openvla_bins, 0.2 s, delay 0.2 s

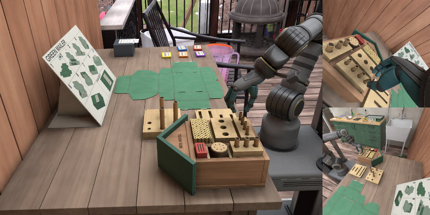R 224 2 826, 0 85 52, -100 1 -1, 24, tips 13 21 105, 18 57 105, 4 58 105. Base. Camera 1400, -3 -87 -49

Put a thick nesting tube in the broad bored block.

95 121 142 126 128 128 78 128 128 128 128 128 128 128 128 128 128 128 128
